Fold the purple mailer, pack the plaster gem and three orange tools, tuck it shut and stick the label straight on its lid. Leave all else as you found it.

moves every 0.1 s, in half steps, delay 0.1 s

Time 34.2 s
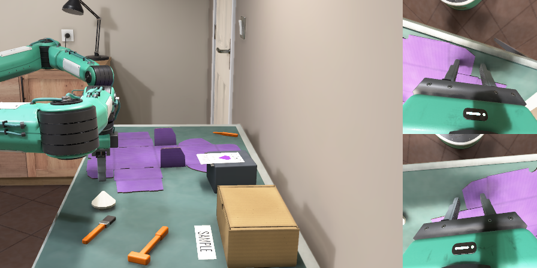C517 R435626563499599510482490598050e440564465 L421626637502600491482510598050e358564710

Re500500500
hold
hold
R497508509 L502510488
R494506517 L506508477
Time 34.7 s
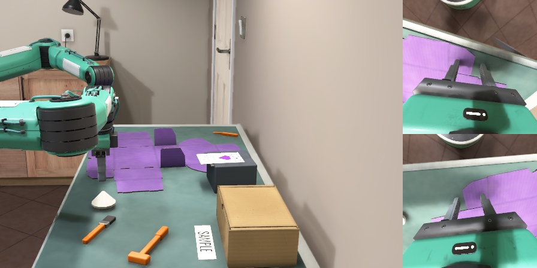C517 R435626563499600509482491598051e441563466 L422626637502600492482508598051e359563709

R493504521 L508506465
R493504519 L510506461
R496504511 L506502470498502499500
L502500482503502499500
L501496485506500500500
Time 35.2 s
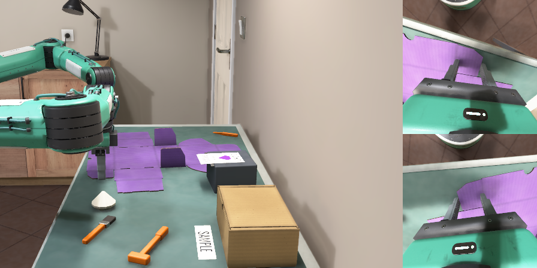C517 R434626566498600508483492598051e442563469 L423626632501600495482505598051e364563706

L501492485513500500500
L501486485515502501500e533478473
L502482484515502501500e530474475
L502478482
L502476477494502498500
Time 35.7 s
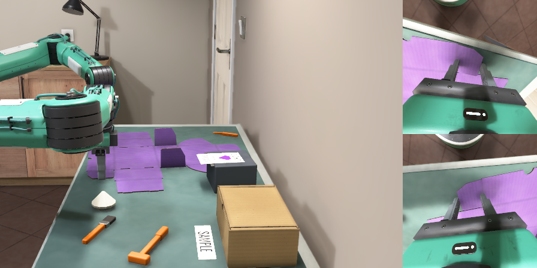C517 R434626566498600508483492598051e442563469 L423624632499600509482491598052e370557701

L503468473482502496500
L505464468476502496500
L506468460476502496500
L506476453478500496500
L508490448478500496500
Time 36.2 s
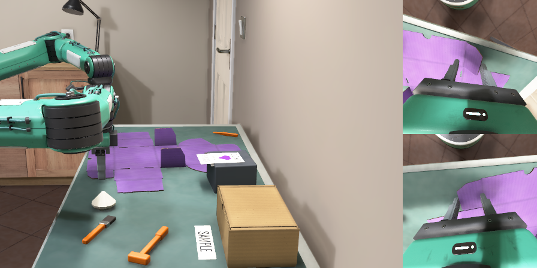C517 R434626566498600508482491598051e442563469 L424614626501600496482504598051e368556702

L508504441478502496500
L509518439480502497500e521520488
L508514448482500496500e519516488
L507524456486500497500e519520490
L504536465490500499500
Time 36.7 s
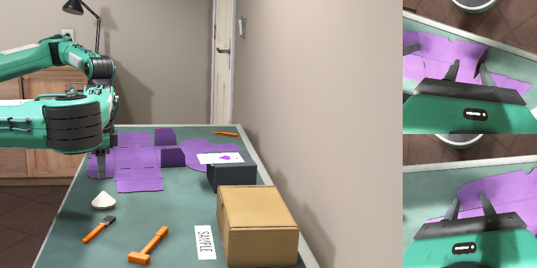C517 R434626566498600509483491598050e442563469 L426618613503598482483518597050e373560699

L503540480
L499538491
L498522499
L497504501
L497480509500500500500
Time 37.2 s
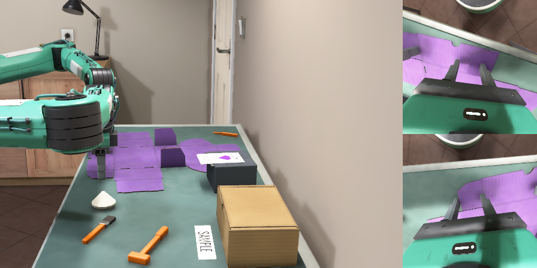C517 R434626566498600509483491598050e442563469 L427624610504598480482520596050e375564698

L494456521504500501500
L491462550512500502500
L486492569518500502500e472480518
L490530552
L494550517506500502500
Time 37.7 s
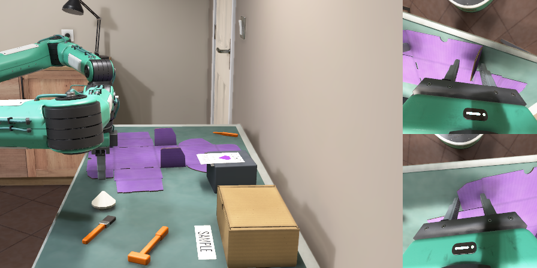C517 R434626566498600509483491598051e442563469 L425620621503599489482511598050e370560702

L498540499
hold
hold
L498498499
hold
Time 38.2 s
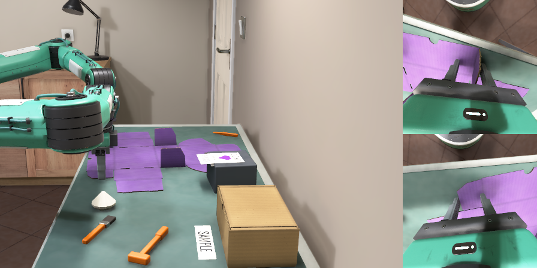C517 R434626566498600509483491598050e442563469 L425626621502600490482510598050e371562702

hold
hold
L501500498
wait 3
R497504514 L498504493
R495504520 L500508487
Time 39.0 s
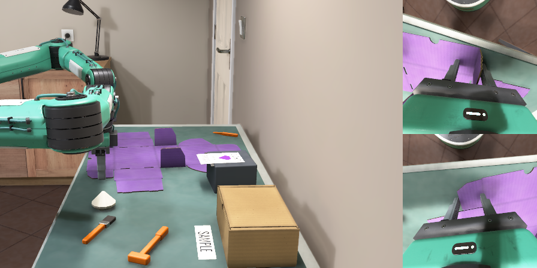C517 R434626566498600509483491598051e442563470 L425626620502600490482510598050e372563701

R496502518500500500500 L500508489
R497498509496498499500
R497494509490498499500
R497490509486498497500
R498486512484500497500
